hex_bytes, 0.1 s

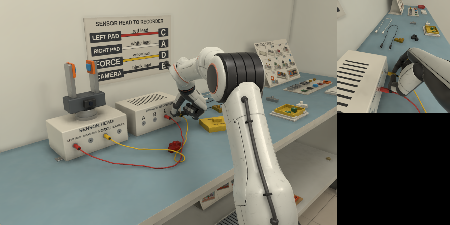R 45 444 1151, -40 86 32, 80 16 58, 0, tips 25 51 154, 26 79 156, 10 64 91, -14 60 81, -31 59 73. Base. Camera 488, 0 35 94, 100 1 0

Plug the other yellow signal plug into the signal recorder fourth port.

800800800800800800FED80581A7FD8057E17F18007F380B8057FB81A8107FE80F800800800
